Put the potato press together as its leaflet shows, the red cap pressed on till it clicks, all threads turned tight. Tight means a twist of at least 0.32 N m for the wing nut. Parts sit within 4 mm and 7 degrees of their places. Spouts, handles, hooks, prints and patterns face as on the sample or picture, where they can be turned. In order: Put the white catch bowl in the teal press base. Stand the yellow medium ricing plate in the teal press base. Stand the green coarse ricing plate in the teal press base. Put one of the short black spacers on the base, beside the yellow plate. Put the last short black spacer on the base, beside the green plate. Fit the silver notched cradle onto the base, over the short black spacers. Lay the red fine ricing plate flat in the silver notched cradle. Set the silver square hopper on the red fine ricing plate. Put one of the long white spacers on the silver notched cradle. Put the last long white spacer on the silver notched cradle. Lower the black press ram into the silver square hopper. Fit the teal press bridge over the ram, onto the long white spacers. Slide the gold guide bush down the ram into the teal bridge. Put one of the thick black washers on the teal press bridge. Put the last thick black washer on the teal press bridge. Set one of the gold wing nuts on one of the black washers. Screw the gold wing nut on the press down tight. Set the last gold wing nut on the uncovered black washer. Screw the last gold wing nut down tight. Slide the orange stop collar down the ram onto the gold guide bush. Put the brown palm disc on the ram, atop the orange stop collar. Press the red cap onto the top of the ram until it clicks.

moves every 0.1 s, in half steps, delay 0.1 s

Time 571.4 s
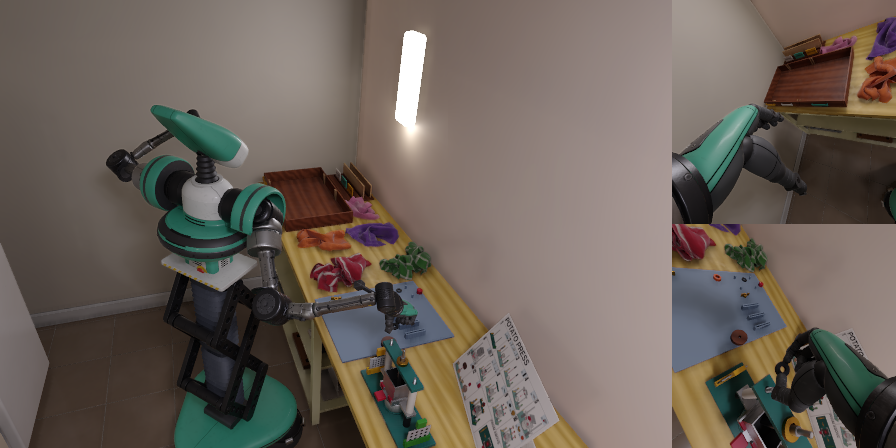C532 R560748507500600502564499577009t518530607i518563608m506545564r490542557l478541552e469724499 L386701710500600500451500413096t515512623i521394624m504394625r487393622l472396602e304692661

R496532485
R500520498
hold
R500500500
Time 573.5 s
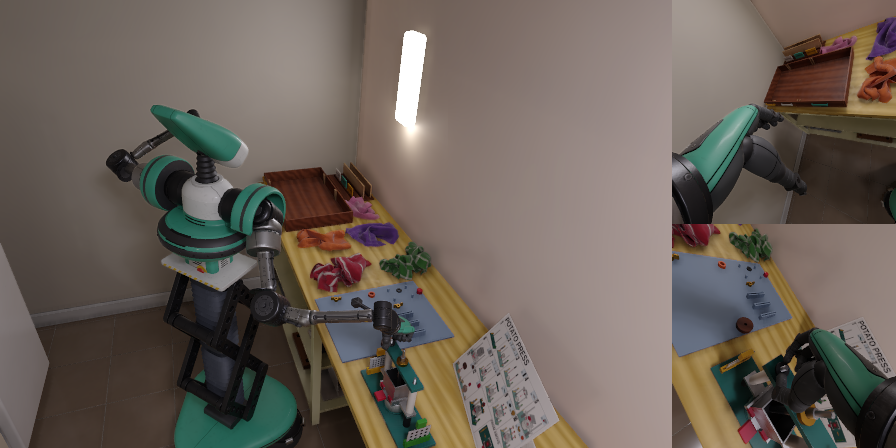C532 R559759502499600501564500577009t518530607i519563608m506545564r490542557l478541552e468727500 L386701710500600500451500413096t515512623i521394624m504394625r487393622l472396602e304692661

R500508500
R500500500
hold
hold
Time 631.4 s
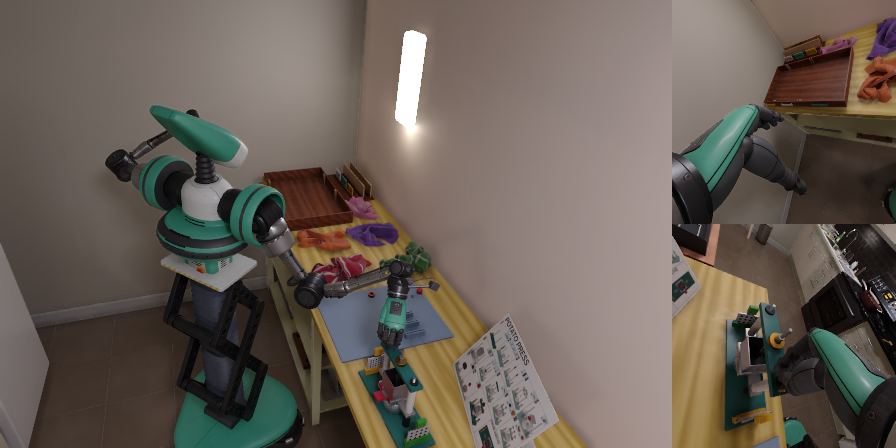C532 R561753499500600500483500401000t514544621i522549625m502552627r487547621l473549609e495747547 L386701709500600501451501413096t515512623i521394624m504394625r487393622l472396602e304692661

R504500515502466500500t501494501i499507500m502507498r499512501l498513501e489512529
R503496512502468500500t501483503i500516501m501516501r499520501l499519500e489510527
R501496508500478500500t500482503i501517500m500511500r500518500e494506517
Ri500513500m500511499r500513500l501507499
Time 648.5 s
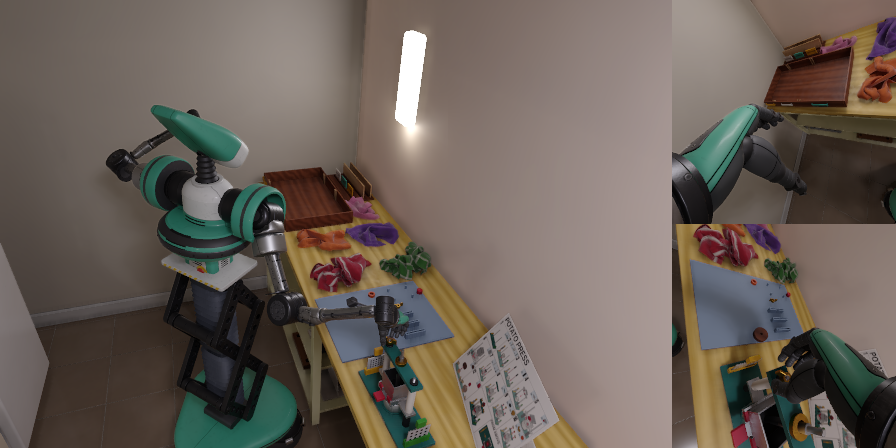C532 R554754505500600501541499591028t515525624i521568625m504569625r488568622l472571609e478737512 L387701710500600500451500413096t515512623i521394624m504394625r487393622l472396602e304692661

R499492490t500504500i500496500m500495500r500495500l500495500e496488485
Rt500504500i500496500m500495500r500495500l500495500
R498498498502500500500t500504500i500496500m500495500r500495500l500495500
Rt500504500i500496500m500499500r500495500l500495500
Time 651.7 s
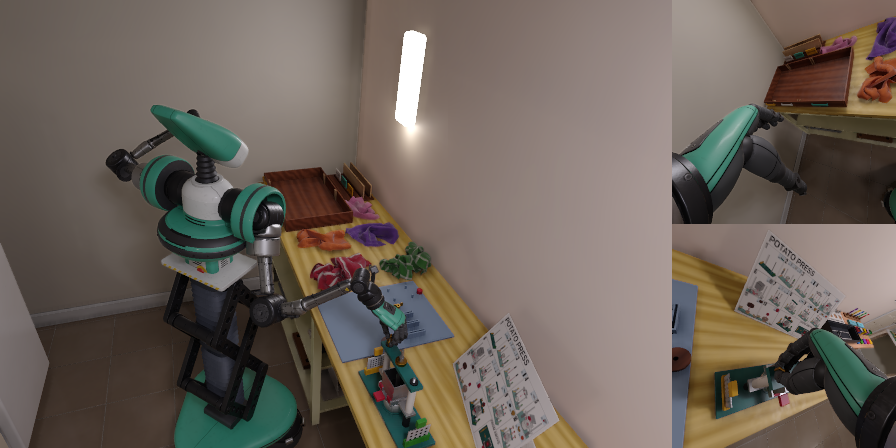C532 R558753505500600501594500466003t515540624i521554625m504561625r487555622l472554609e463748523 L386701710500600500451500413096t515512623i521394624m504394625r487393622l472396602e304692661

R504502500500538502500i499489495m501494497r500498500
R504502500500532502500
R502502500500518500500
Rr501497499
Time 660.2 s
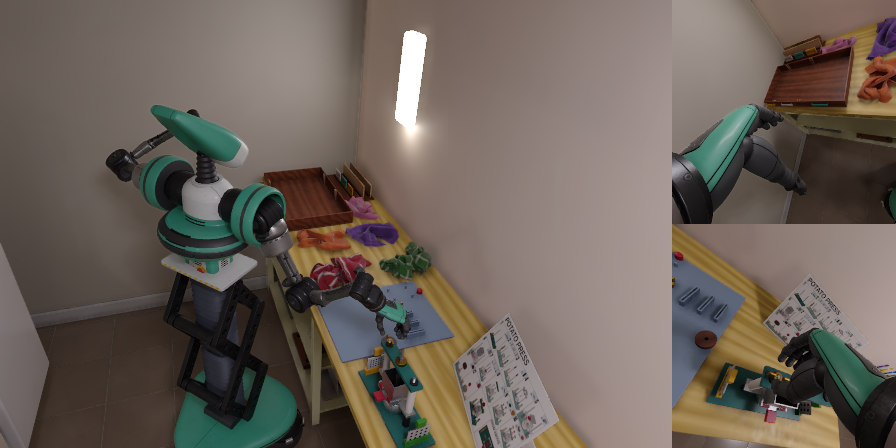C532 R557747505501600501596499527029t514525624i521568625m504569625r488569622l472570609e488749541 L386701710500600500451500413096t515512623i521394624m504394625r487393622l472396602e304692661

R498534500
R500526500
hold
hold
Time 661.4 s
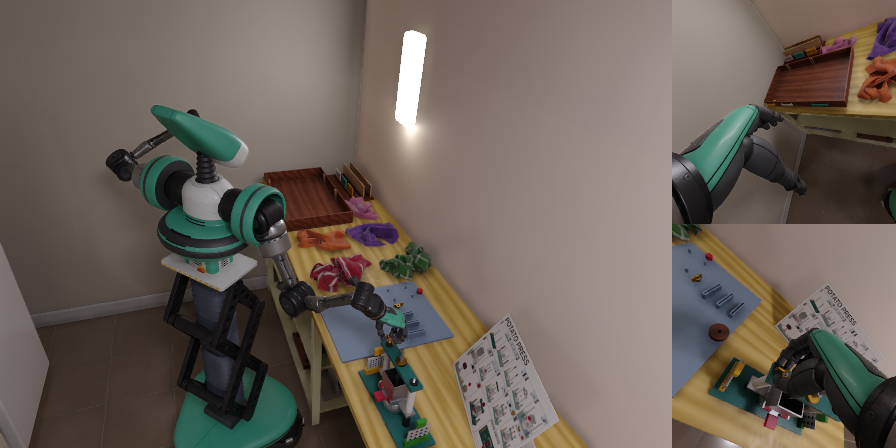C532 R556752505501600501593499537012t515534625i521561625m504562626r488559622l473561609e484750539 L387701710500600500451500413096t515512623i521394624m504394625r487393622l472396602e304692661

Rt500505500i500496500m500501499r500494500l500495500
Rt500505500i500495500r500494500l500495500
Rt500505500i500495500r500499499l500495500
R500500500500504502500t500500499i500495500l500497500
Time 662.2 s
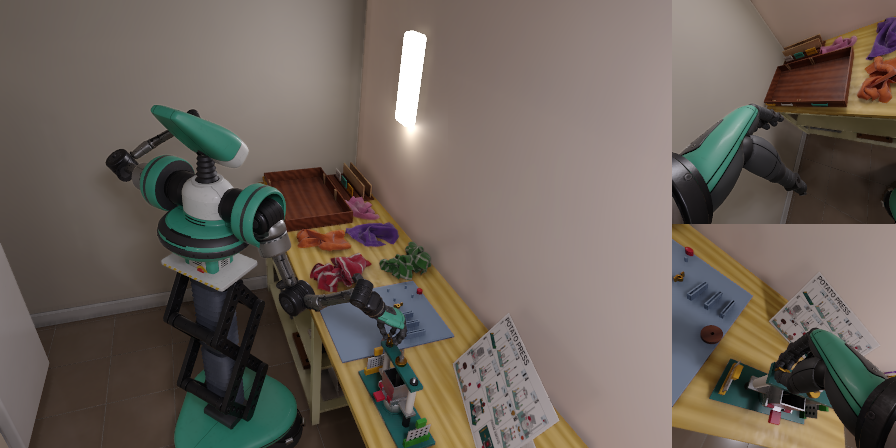C532 R557753505500600501598500518003t515541624i521556625m504562625r487556622l472556609e483752543 L386701710500600500451500413096t515512623i521394624m504394625r487393622l472396602e304692661

R504502500500538500500m500493497
R504502502500538500500t503525488i498484493
R504502502500538500500
R504504500500538500500
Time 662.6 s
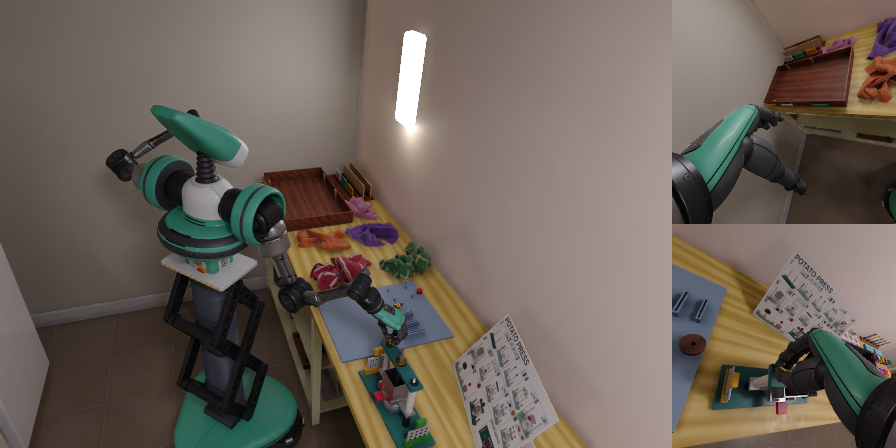C532 R558753506500600502600500490002t515542624i521556625m504562625r488555622l472556609e482753548 L386701710500600500451500413096t515512623i521394624m504394625r487393622l472396602e304692661

R504504500500540500500
R504504500500540502500
R504504500500538502500
R504504500500538500500
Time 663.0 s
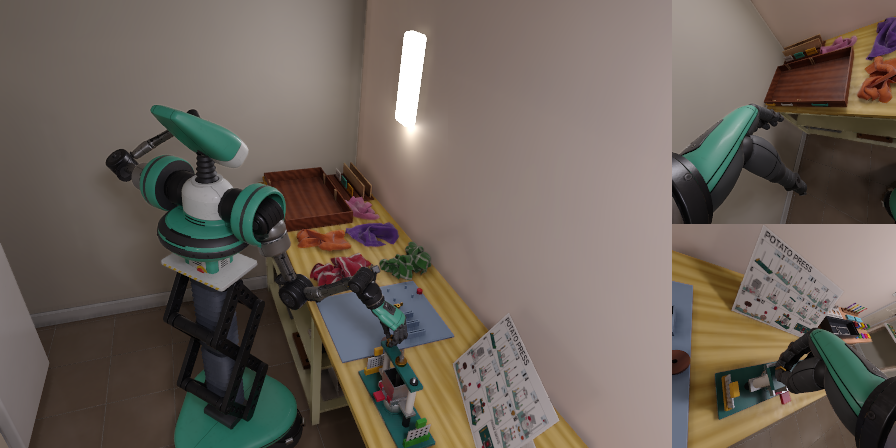C532 R559753505500600501594500465002t515542624i520556625m504562625r488555622l472556609e482754552 L386701710500600500451500413096t515512623i521394624m504394625r487393622l472396602e304692661

R502504500500538500500
R502504498500538502500
R504504498500538502500
R502504498502540502500
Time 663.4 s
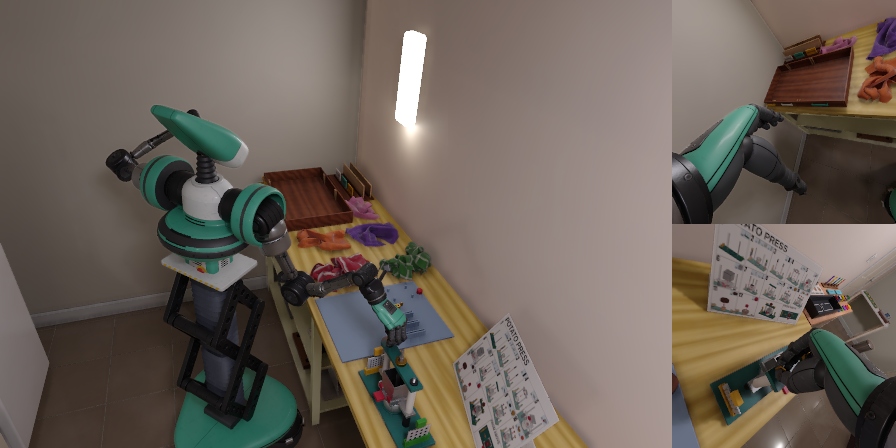C532 R560753505501600501580500441002t515542624i520556625m504562625r488555622l472556609e483754557 L386701710500600500451500413096t515512623i521394624m504394625r487393622l472396602e304692661

R502504498502540500500
R502504498500538500500
R502504498500538502500
R502504498500538502500
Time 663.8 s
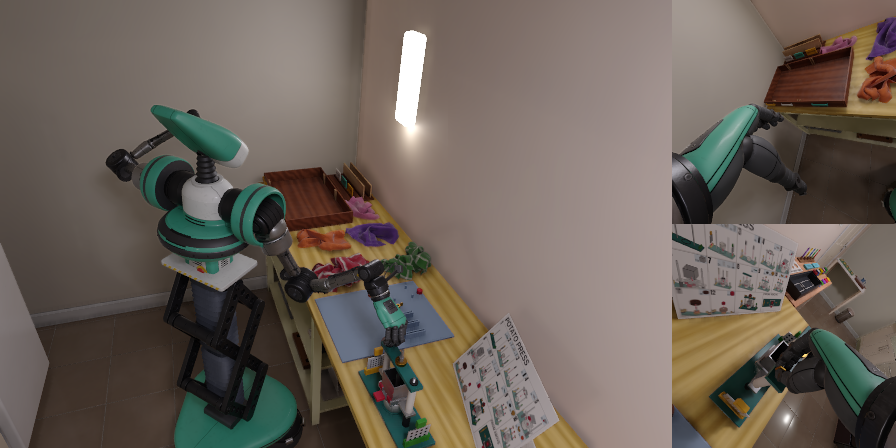C532 R561753504501600501557500418002t515542624i520556625m504562625r488555622l472556609e487752561 L386701710500600500451500413096t515512623i521394624m504394625r487393622l472396602e304692661

R502504496502538502500
R502504496502540500500
R502502496500540500500
R502502496500538502500
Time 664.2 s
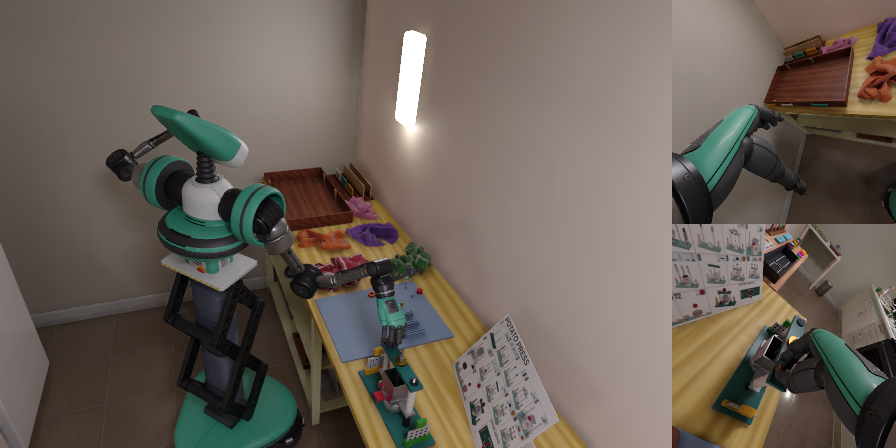C532 R561753503502600501531501405002t515542624i520556625m504562625r488555622l472556609e491750564 L386701710500600500451500413096t515512623i521394624m504394625r487393622l472396602e304692661

R500504496502538502500
R500502496502540500500
R500502496500540500500
R500502496500538500500t503524489m501492497r500497499
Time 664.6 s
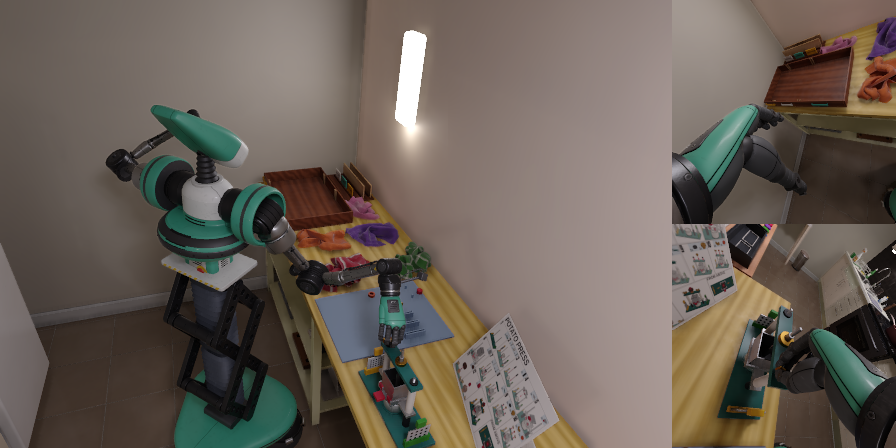C532 R561753502501600502507501400002t515542624i520556625m504562625r488555622l472556609e495748565 L386701710500600500451500413096t515512623i521394624m504394625r487393622l472396602e304692661

R500502496500538500500e530476516
R500502496500536502500e535470528
R500502498500522502500
hold
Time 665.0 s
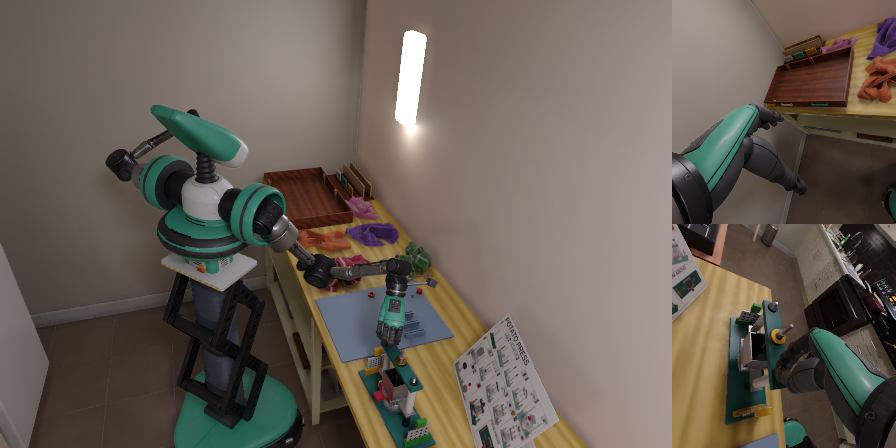C532 R561753501501600501480501402002t515541624i520556625m504561625r487556622l472556609e502742569 L387701710500600500451500413096t515512623i521394624m504394625r487393622l472396602e304692661

hold
R500502500502502500500e503496506
R498502498502516500500e518482520
R498502496500530500500e530470522
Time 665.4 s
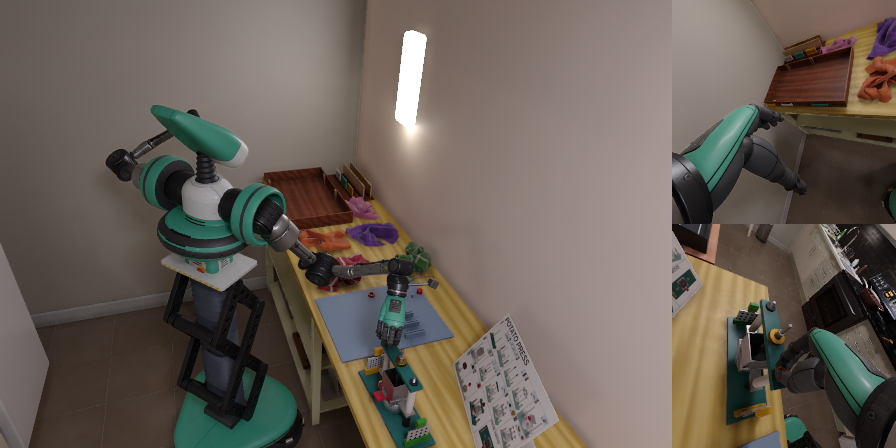C532 R561753501501600501475502403002t515541624i521556625m504561625r487556622l472556609e504740570 L386701709500600500451500413096t515512623i521394624m504394625r487393622l472396602e304692661

R498502496500536500500e534462522
R498502496500538500500e534462516
R498502496500540500500e535458514
R496502496500538500500e535456514
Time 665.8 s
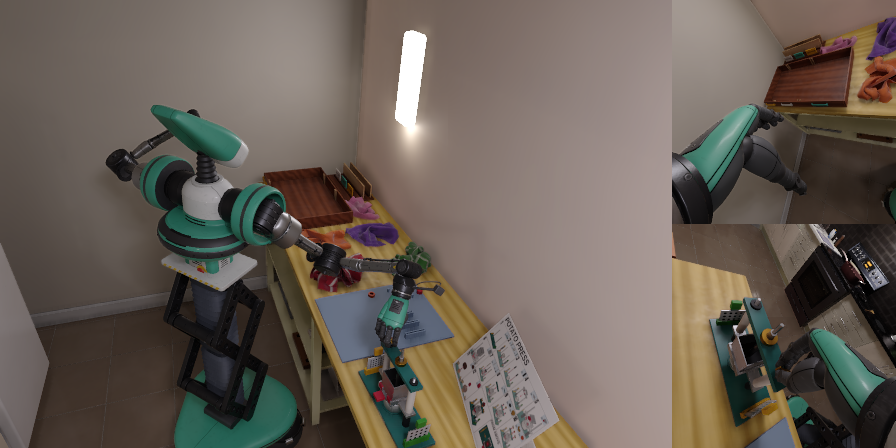C532 R561753500501600501453501412002t515541624i520555625m504561625r487556622l472556609e509734573 L387701710500600500451500413096t515512623i521394624m504394625r487393622l472396602e304692661

R498502498500524500500
hold
hold
Rt503520492i500489496m500494498r501497499
Rt501507498i500496499m500498499r500499500
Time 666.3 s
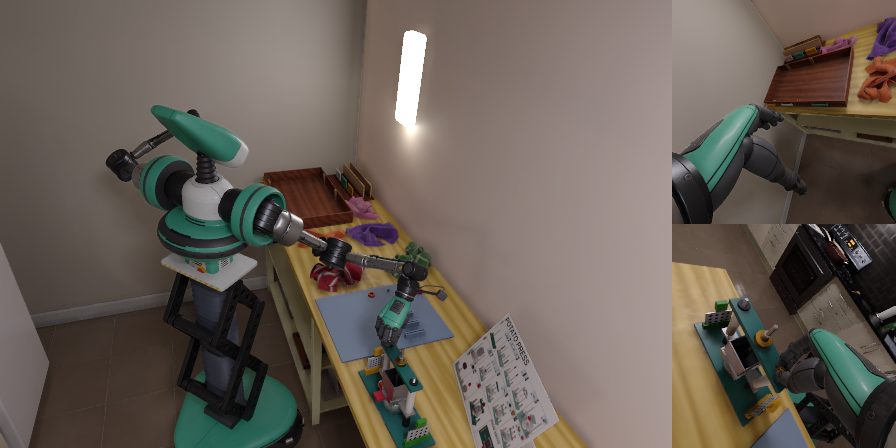C532 R561752499501600500441501420003t515540624i521555625m504562625r487556622l472556609e514728575 L386701710500600500451500413096t515512623i521394624m504394625r487393622l472396602e304692661

Rt500499500i500501500m500501500r500501500
Rt500499500i499501500m500501500r500501500l500502500
Rt500499500i499502500m500502500r500502500l500503500
Rt500499500i500502500m500502500r500503500l500503500
Rt500493500i500506500m500506500r500507500l500507500
Rt500487500i500510500m500509500r500509499l500508500
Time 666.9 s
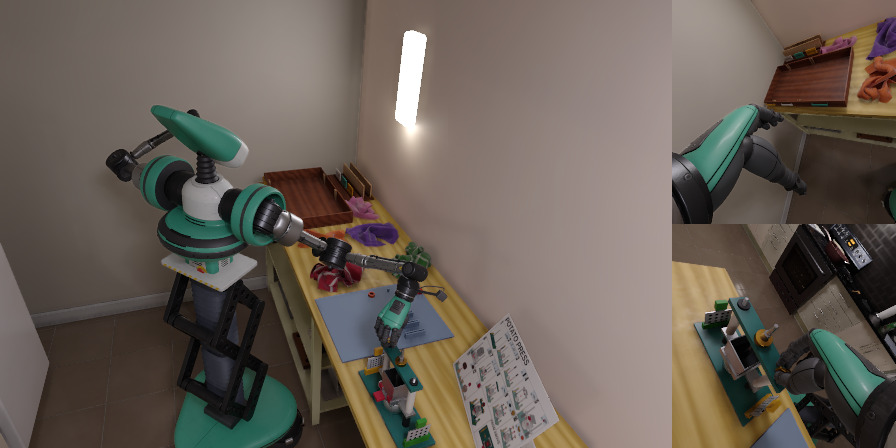C532 R561753499501600501440501420009t515538624i520558625m504565625r487560622l472559609e514729575 L387701710500600500451500413096t515512623i521394624m504394625r487393622l472396602e304692661

Rt500489500i500509500m500506500r500508499l500508500
Rm500501500l500507500
Rm500498500
Rm500497500
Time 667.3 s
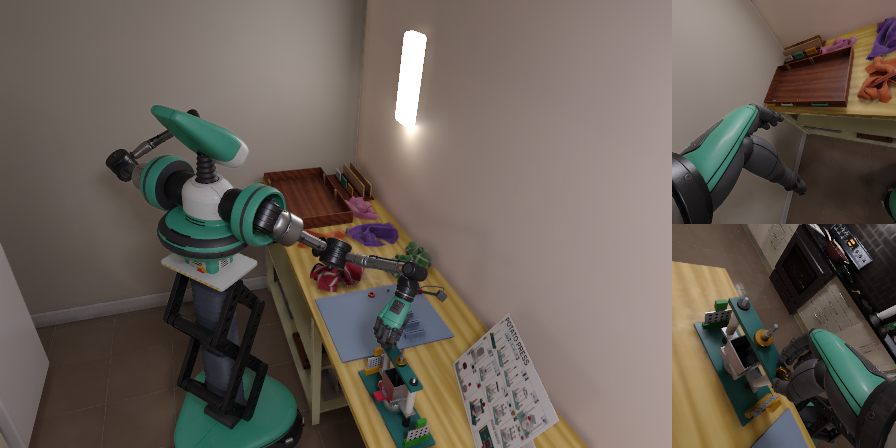C532 R561753499501600501440501420028t515526624i520568625m504571625r487569621l472570609e514729575 L386701710500600500451500413096t515512623i521394624m504394625r487393622l472396602e304692661

hold
hold
R500478500500496500500
R500458500502490500500e511478513
R500466502502478500500e507478529
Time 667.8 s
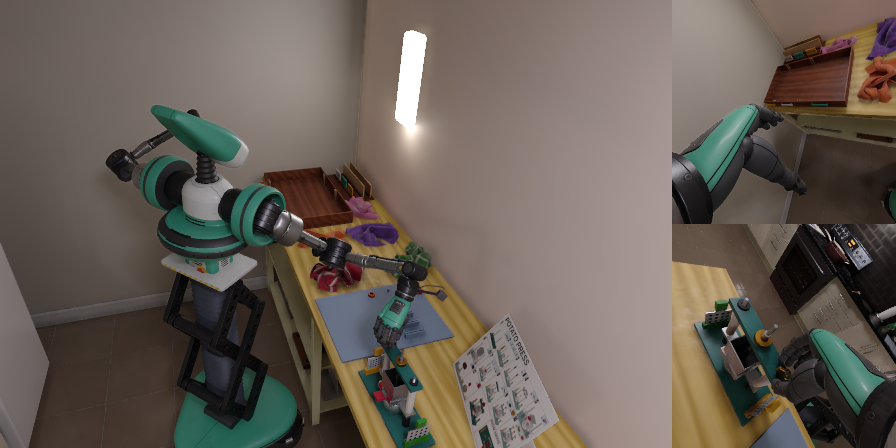C532 R561750499501600501442501418028t515525624i520568625m504569625r487569621l472571609e515727576 L387701710500600500451500413096t515512623i521394624m504394625r487393622l472396602e304692661

R500486504500468500500e493496529
R499496506498462500500
R502498504498460500500
R502500504500462500500
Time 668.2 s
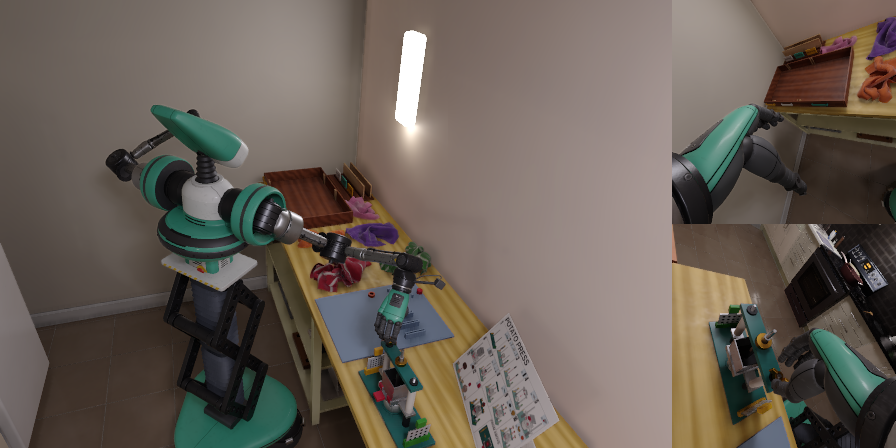C532 R561746500502600501460502408028t515525624i520568625m504569625r487569621l472571609e513727580 L386701710500600500451500413096t515512623i521394624m504394625r487393622l472396602e304692661

R500498502500462500500
R500498504500462500500
R500498504500462500500
R500498504500462500500
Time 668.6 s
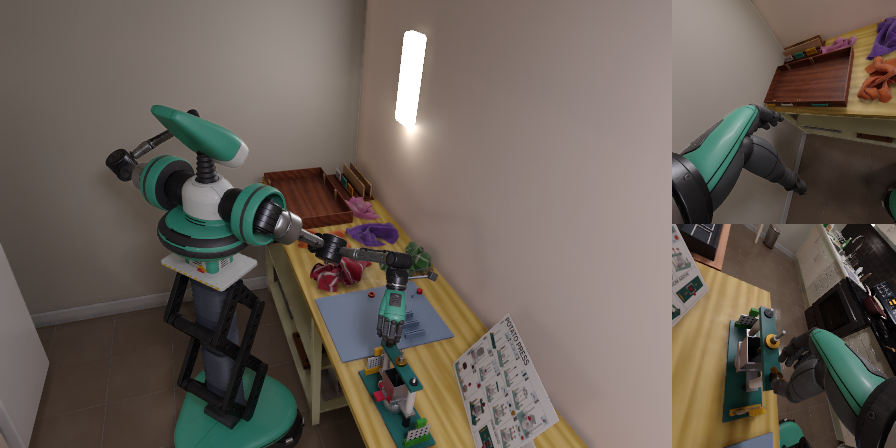C532 R561746501501600501491502400028t515525624i520568625m504569625r487569621l472571609e509731584 L386701710500600500451500413096t515512623i521394624m504394625r487393622l472396602e304692661

R500498504500462500500
R498498504500462500500
R498500504500462500500
R498500504500462500500
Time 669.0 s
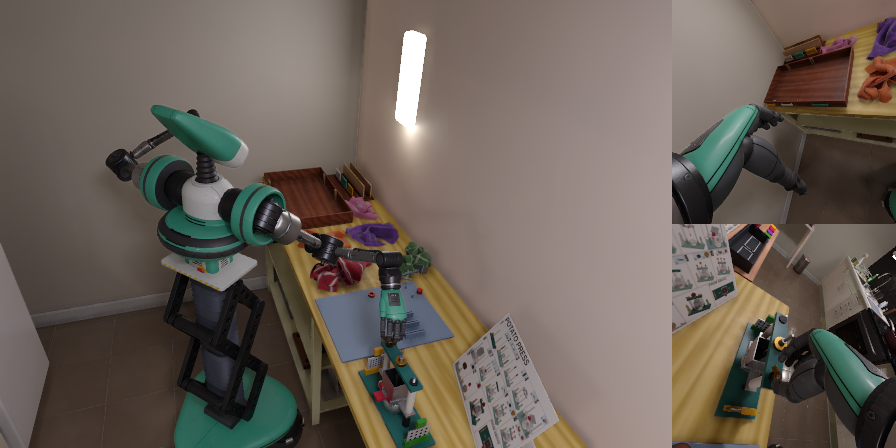C532 R561746502501600501520501402028t515525624i520568625m504569625r487569621l472571609e506733586 L386701710500600500451500413096t515512623i521394624m504394625r487393622l472396602e304692661

R498498502500462500500
R498500504500462498500
R498500504500462498500
R498500504500462500500
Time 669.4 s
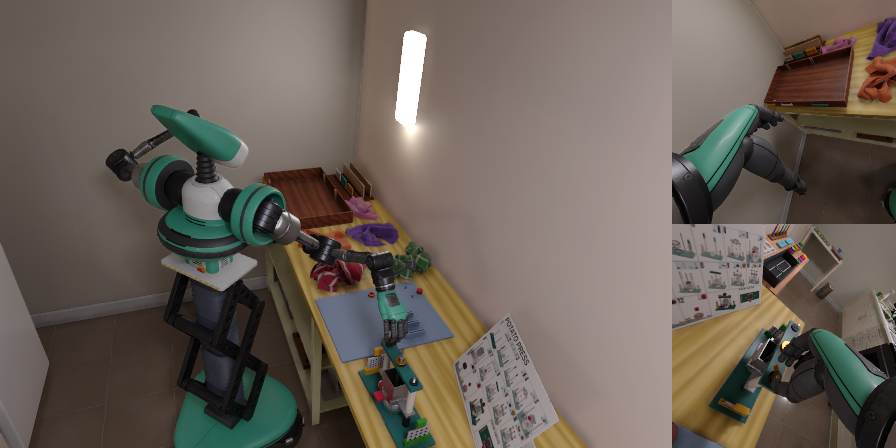C532 R561746503502600501547500412028t515525624i520568625m504569625r487569621l472571609e504734586 L386701710500600500451500413096t515512623i521394624m504394625r487393622l472396602e304692661

R498500504500462500500
R498498504500462500500
R498498502500462500500
R498500502500462500500e501510478
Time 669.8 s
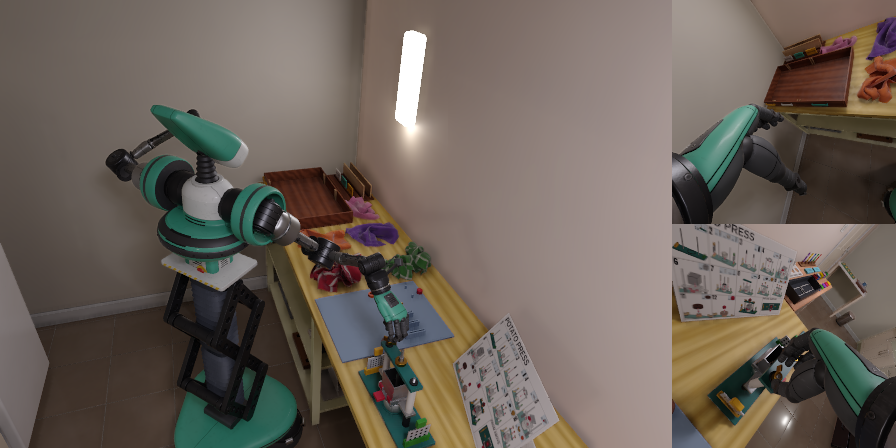C532 R560746504501600501570500429028t515525624i520568625m504569625r487569621l472571609e504736583 L386701710500600500451500413096t515512623i521394624m504394625r487393622l472396602e304692661

R498500502500462500500
R496500502500462500500
R496498502502462500500
R496500502502462500500
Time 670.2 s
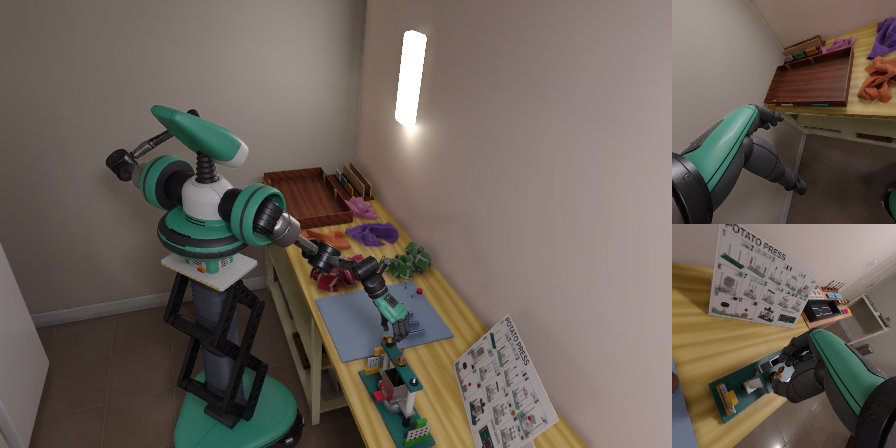C532 R559746504501600501588499452028t515525624i520568625m504569625r487569621l472571609e505737578 L386701710500600500451500413096t515512623i521394624m504394625r487393622l472396602e304692661

R496500502500462500500
R496500502500462500500
R496500500500462500500
R496500500500462500500
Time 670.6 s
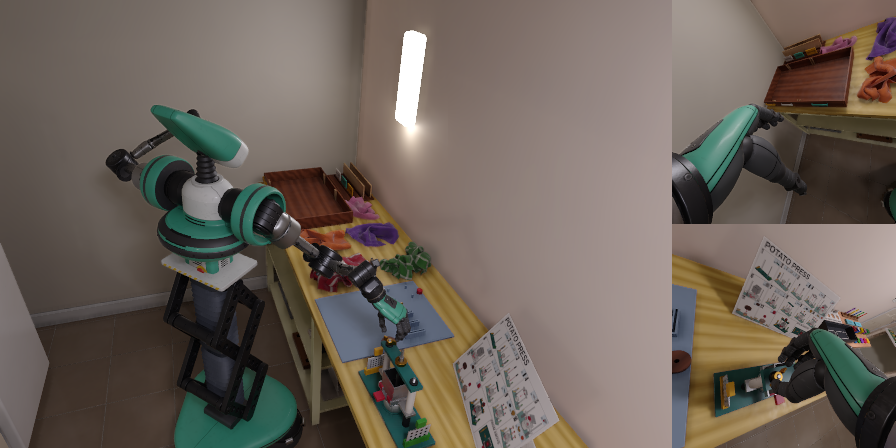C532 R559746504501600500598499478028t515525624i520568625m504569625r487569621l472571609e506738573 L386701710500600500451500413096t515512623i521394624m504394625r487393622l472396602e304692661

R496498500500462500500
R496500502502462500500
R494500499502462500500
R494498497500462500500e513490471
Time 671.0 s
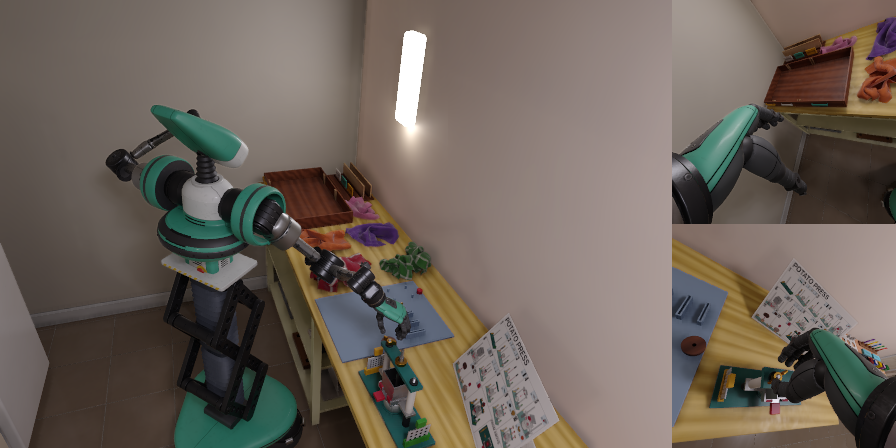C532 R558746505501600500600499504028t515525624i520568625m504569625r487569621l472571609e507738568 L386701710500600500451500413096t515512623i521394624m504394625r487393622l472396602e304692661

R496498496500464498500e542456499
R498498496500466500500e573404529
R498500500500466500500e575386529
R496498502500464500500e557394511
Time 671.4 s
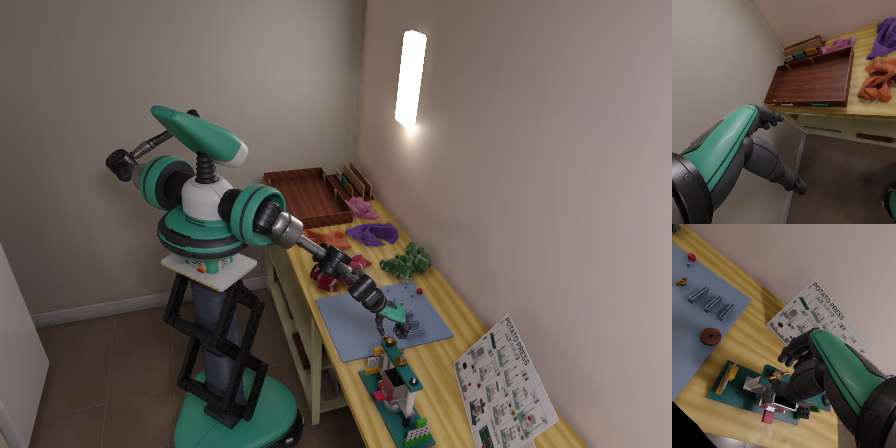C532 R557745503502600500594498533028t515525624i520568625m504569625r487569621l472571609e520721568 L386701709500600500451500413096t515512623i521394624m504394625r487393622l472396602e304692661

R494500499500462502500e543408495
R494498497498460502500e534416486
R496500498498460500500e524430481
R496502498500462500500e517444478
